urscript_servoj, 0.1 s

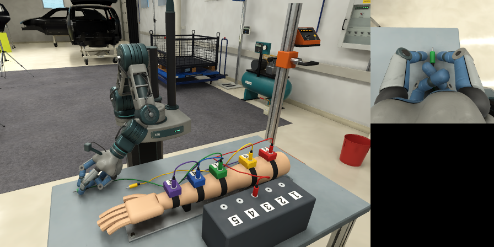R joints 64 -67 33 127 47 16 -147, 433 -369 4, 1 -71 -71, -71 49 -50, 0, tips 0 -29 158, 28 0 158, 0 -16 129, 24 0 98. Torso joints 531. Base. Camera 1150 -339 552, -81 40 -42, 44 90 1
servoj([1.1121, -1.1777, 0.5731, 2.2221, 0.8258, 0.2819, -2.5673])
rq_move(255)
set_thumb([0.000, -0.029, 0.158])
set_index([0.028, 0.000, 0.158])
set_middle([0.000, -0.016, 0.129])
set_ring([0.024, 0.000, 0.098])
set_torso([0.531])
set_base([0.000, 0.000, 0.0000])

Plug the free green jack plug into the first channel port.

set_thumb([0.000, -0.018, 0.158])
set_index([0.020, 0.000, 0.159])
set_middle([0.000, -0.018, 0.127])
set_ring([0.023, 0.000, 0.099])
